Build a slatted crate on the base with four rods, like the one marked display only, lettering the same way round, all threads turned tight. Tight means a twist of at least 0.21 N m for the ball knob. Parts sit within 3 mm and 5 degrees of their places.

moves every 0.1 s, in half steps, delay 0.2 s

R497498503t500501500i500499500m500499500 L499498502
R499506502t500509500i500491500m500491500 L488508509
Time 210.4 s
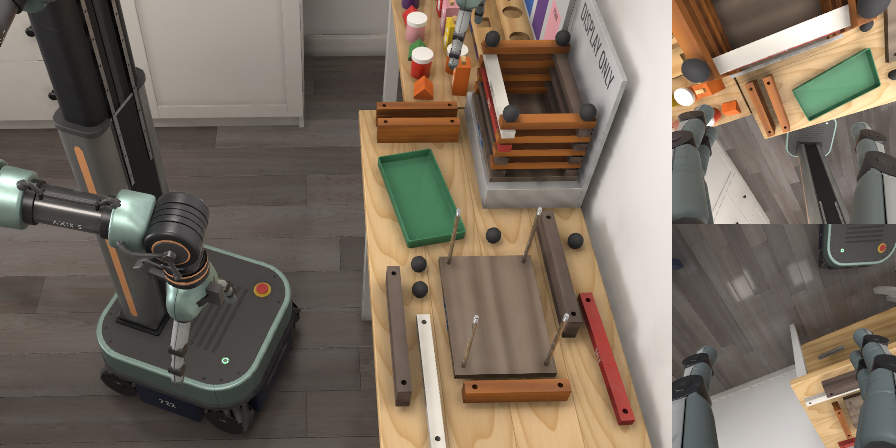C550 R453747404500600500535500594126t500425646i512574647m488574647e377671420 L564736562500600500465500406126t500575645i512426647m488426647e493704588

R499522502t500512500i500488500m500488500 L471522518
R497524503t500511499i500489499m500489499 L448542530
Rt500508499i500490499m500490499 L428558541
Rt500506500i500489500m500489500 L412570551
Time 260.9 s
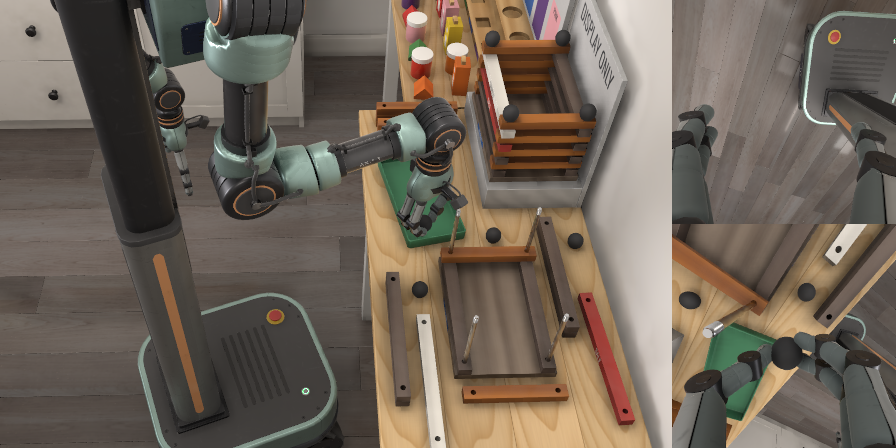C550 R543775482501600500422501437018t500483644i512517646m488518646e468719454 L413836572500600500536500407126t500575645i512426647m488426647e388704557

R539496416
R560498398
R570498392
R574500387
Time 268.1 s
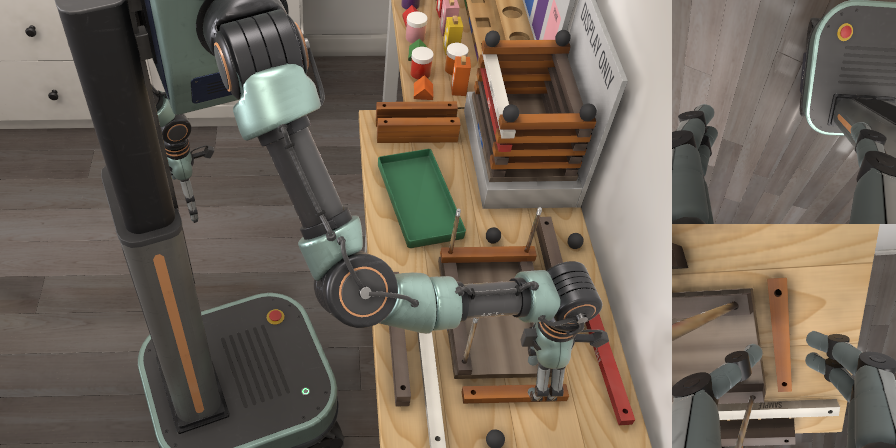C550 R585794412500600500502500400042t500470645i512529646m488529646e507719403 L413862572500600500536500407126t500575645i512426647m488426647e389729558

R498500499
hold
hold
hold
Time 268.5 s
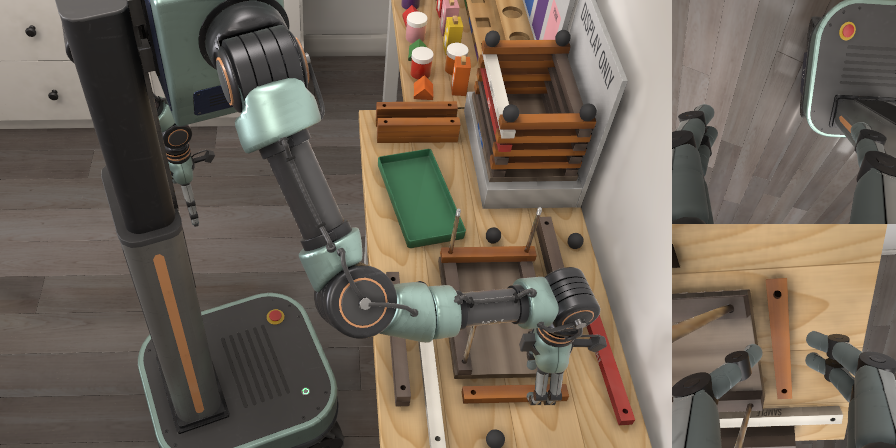C550 R585795412500600500502500400042t500470645i512529646m488529646e507722402 L413863572500600500536500407126t500575645i512426647m488426647e387731557

hold
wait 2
R481506502
R466512500
R451520499
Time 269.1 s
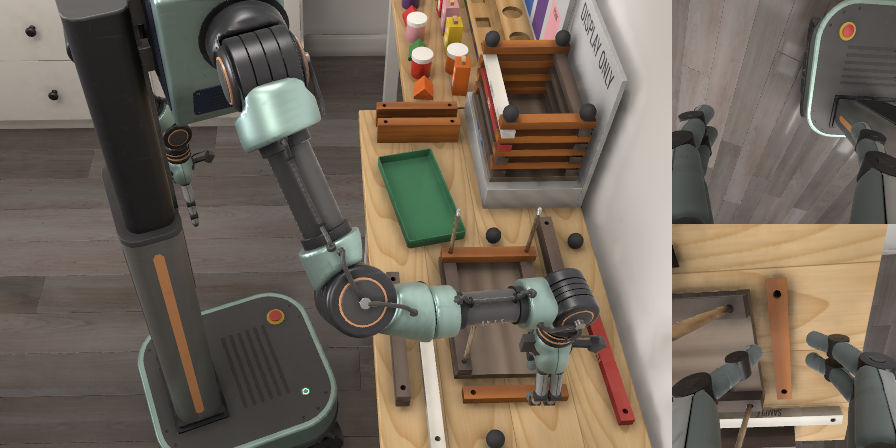C550 R585796412500600500502500400042t500470645i512529646m488529646e507722402 L413864572500600500536500407126t500575645i512426647m488426647e388731557

R449524498
R458532498499500502500
R473538500
R487538502
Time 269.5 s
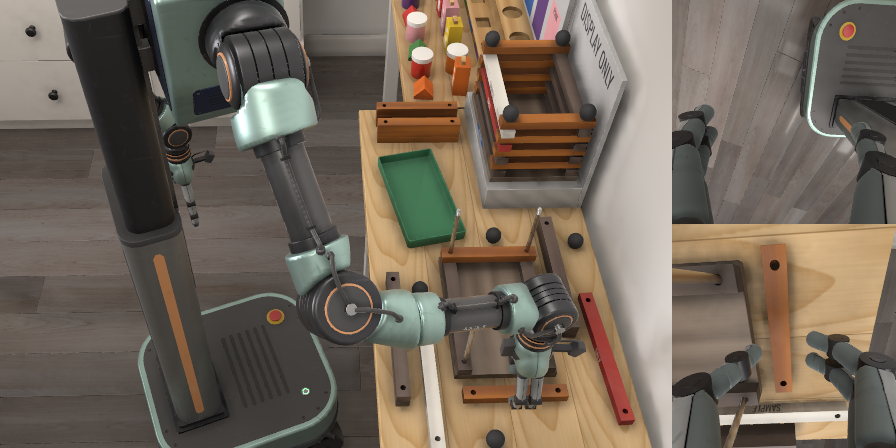C550 R577800412500600500502500400042t500470645i512529646m488529646e501721398 L413864572500600500536500407126t500575645i512426647m488426647e388731557

R495534502
R499520502
R500506500
hold
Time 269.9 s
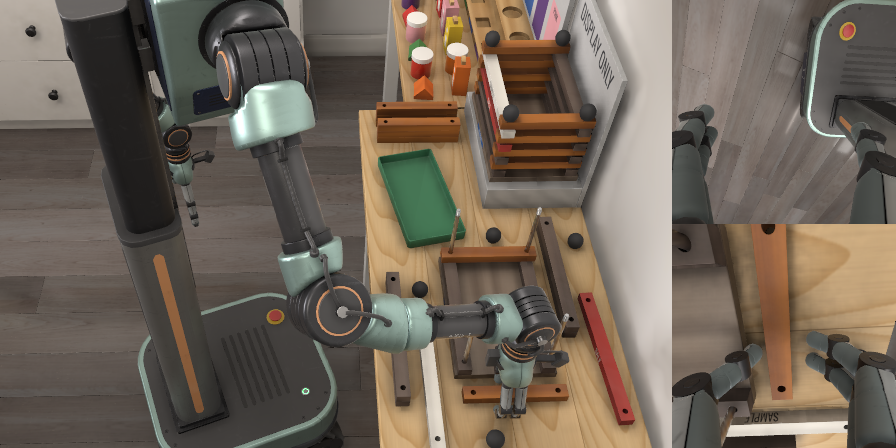C550 R573807411499600500502500400042t500470645i512529646m488529646e499724400 L413864572500600500536500407126t500575645i512426647m488426647e388731557

hold
R499498502t500504500i500497500m500497500
Rt500505500i500496500m500496500
hold
Rt500505500i500496500m500496500
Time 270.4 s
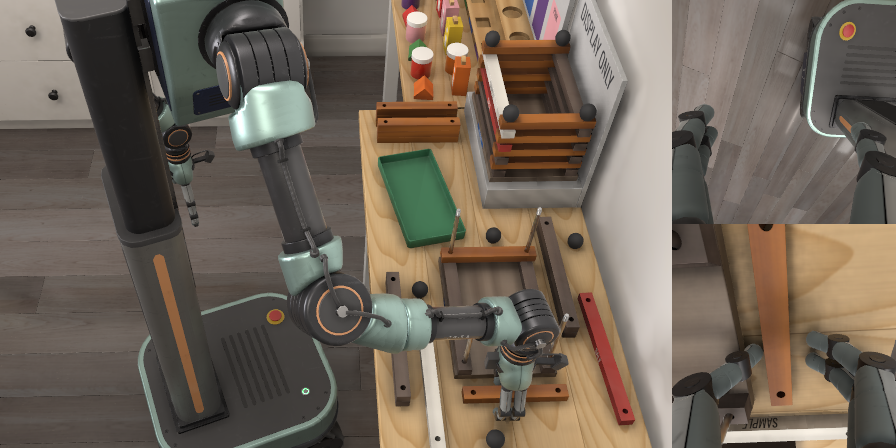C550 R573808411500600500502500400040t500471645i512529646m488528646e499724401 L413864572500600500536500407126t500575645i512426647m488426647e388731557

Rt500505500i500496500m500496500
Rt500505500
Rt500505500i500496500m500496500
Rt500505500
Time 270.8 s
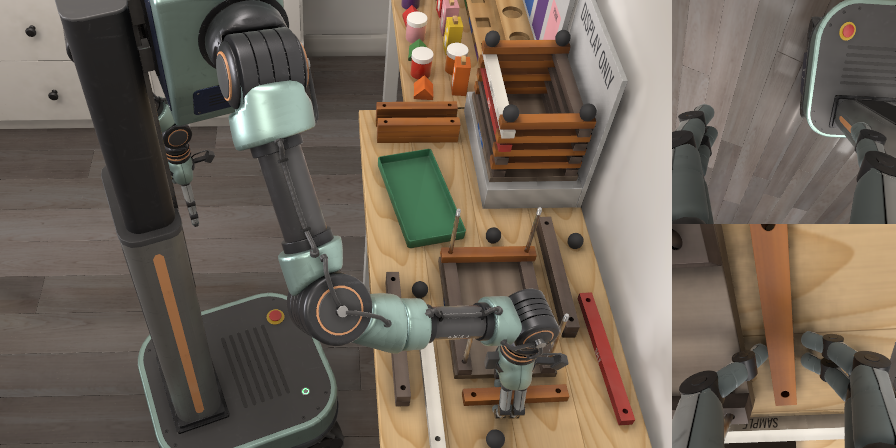C550 R573808411500600500502500400029t500477645i512524646m488523646e499724401 L413864572500600500536500407126t500575645i512426647m488426647e388731557

Rt500505500i500497500m500496500
Rt500499500i500496501m500501501
Rt500501499i500501500m500499500
Rt500513495i500493497m500491497
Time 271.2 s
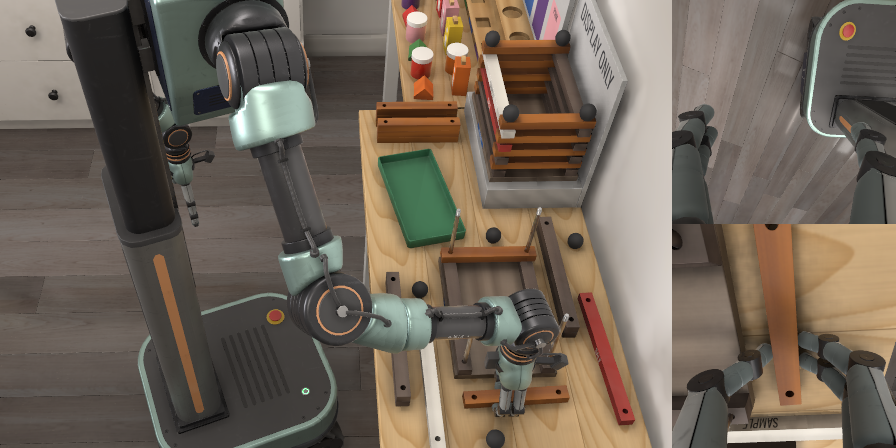C550 R573808411500600500502500400022t500482646i512520646m488521647e499724401 L413864572500600500536500407126t500575645i512426647m488426647e388731557

Rt500524489i500485494m500482494
Rt500529484i500478491m500477490
R499494502m500477490
R501476503t500527485i500477490m500476490
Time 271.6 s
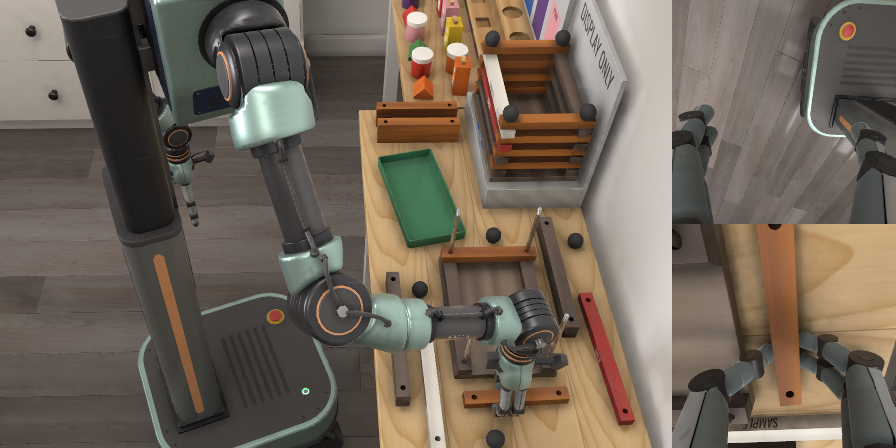C550 R573808411500600500502500400019t500484645i512520646m488520646e499724401 L413864572500600500536500407126t500575645i512426647m488426647e388731557

R504450505i500477491
R511418510t500526486
R514394516
R520380522
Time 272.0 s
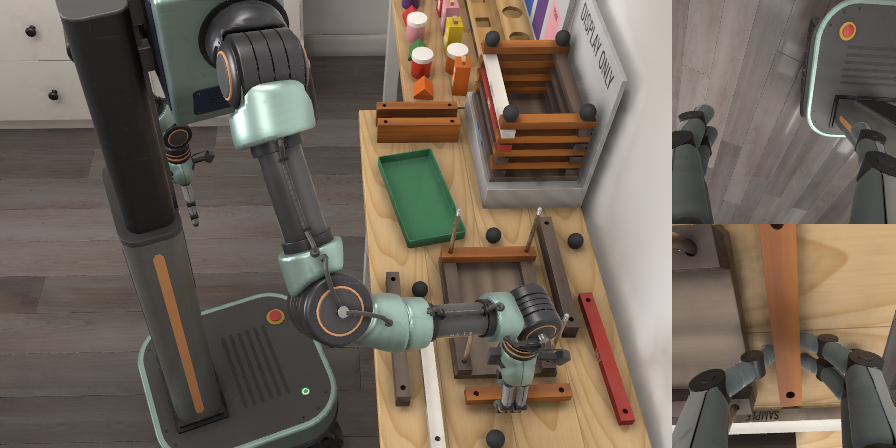C550 R574802412500600500502500400018t500485644i512520646m488520646e499720397 L413864572500600500536500407126t500575645i512426647m488426647e388731557

R522376523
R522376523
R520386522
R516410517
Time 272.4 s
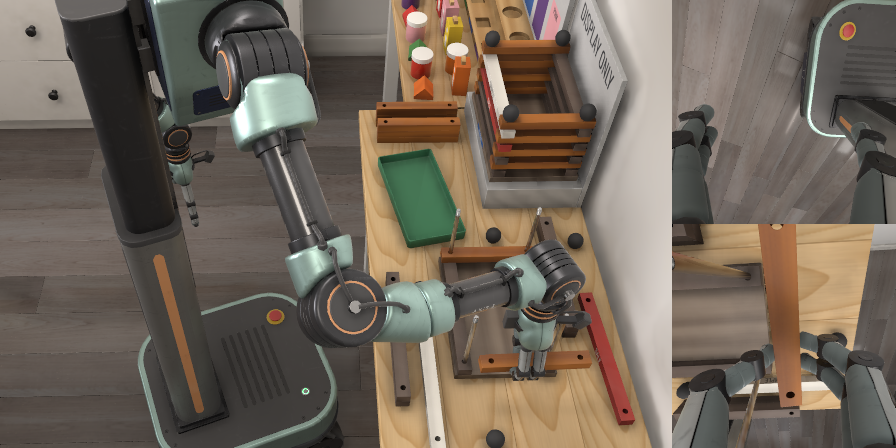C550 R578781415500600500502500400018t500485644i512520646m488520646e504710390 L413864572500600500536500407126t500575645i512426647m488426647e388731557

R511440510
R504466505
R503482504
R501492503
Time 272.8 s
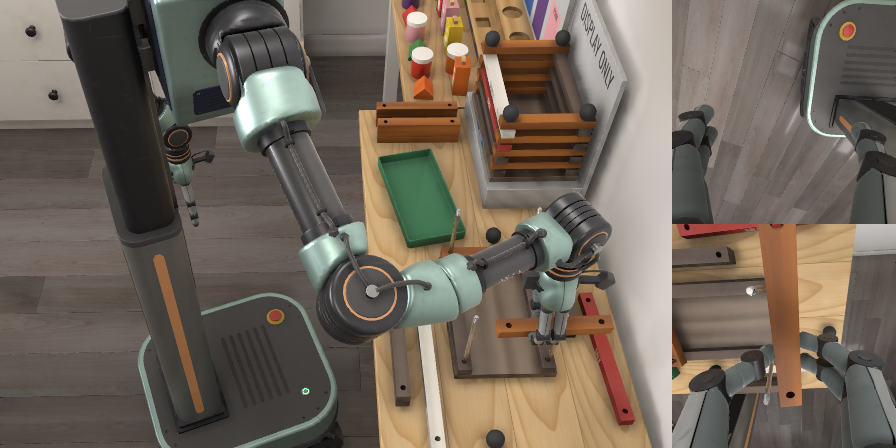C550 R581762419500600500502500400018t500485644i512520646m488520646e509700387 L413864572500600500536500407126t500575645i512426647m488426647e388731557

R499496502
hold
hold
R482500513498500499500
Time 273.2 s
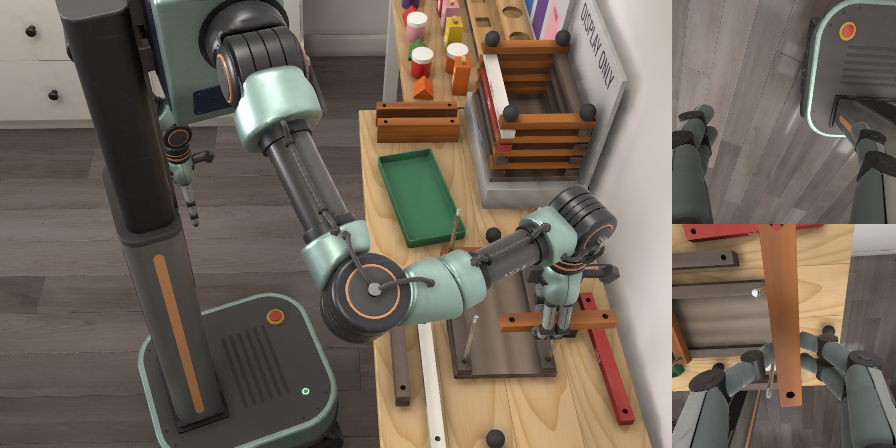C550 R582760419500600500502500400018t500485644i512520646m488520646e509700387 L413864572500600500536500407126t500575645i512426647m488426647e388731557

R465502525496502498500
R449504532
R446506535498504499500
R459510526
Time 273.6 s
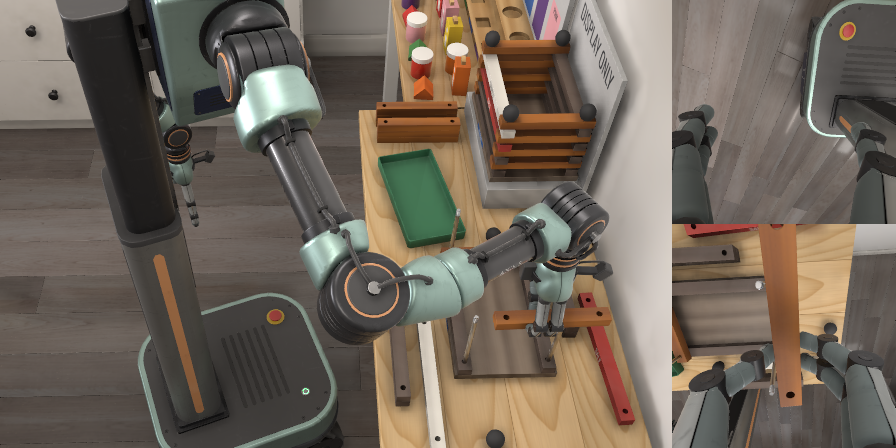C550 R579760421500600499501499400018t500485644i512520646m488520646e508697385 L413864572500600500536500407126t500575645i512426647m488426647e388731557

R478512516500502500500
R492514507
R498514504t500526487i500476490
R499514502
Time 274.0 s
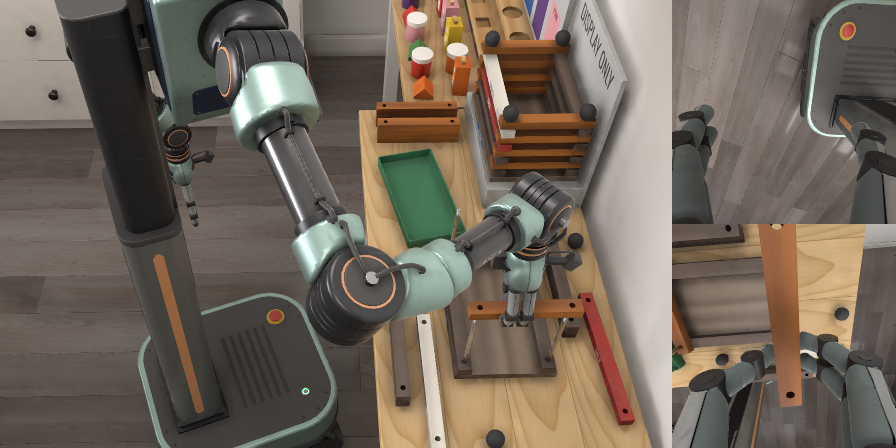C550 R571763426501600498500498400018t500485644i512520646m488520646e506692382 L413864572500600500536500407126t500575645i512426647m488426647e388731557

R499512502
R499512502
R499514502
R500514500
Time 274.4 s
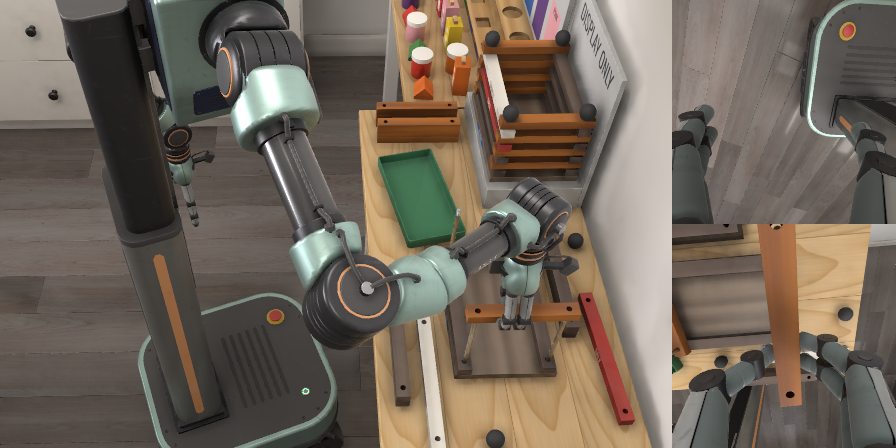C550 R570766426501600498499498400018t500485644i512519646m488520646e505697384 L413864572500600500536500407126t500575645i512426647m488426647e388731557

R499512502
R499506502498500499500
hold
hold
